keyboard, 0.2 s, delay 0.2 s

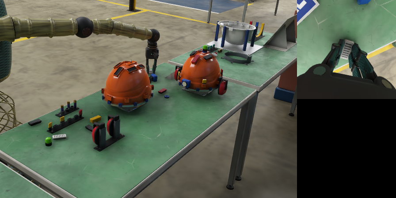R 62 853 2225, 0 100 0, -100 0 -9, 25. Base. Camera 875, 2 43 90, 100 -5 0

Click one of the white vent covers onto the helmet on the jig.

> r4 x25
